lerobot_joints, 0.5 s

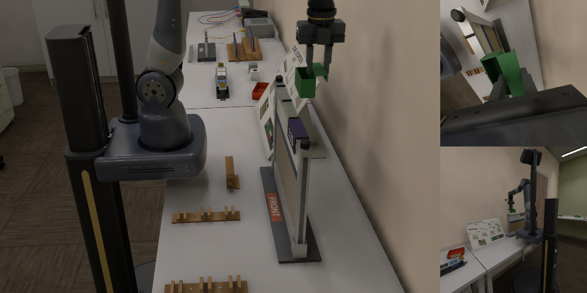R joints 11 19 79 0 81 80, 475 -79 393, 0 0 -100, 100 -2 0, 31. Torso joints 586. Base. Camera 211 -1191 801, 1 87 -49, 100 -3 -4
{"j1.pos": 10.7, "j2.pos": 19.3, "j3.pos": 79.0, "j4.pos": -0.2, "j5.pos": 81.4, "j6.pos": 80.2, "grip.pos": 28, "t1.pos": 586.3, "forward.pos": 0.0, "left.pos": 0.0, "turn_left.pos": 0.0}

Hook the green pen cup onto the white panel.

{"j1.pos": 7.3, "j2.pos": 6.2, "j3.pos": 96.5, "j4.pos": 0.2, "j5.pos": 76.9, "j6.pos": 82.7, "grip.pos": 26, "t1.pos": 586.3, "forward.pos": 0.0, "left.pos": 0.0, "turn_left.pos": 0.0}
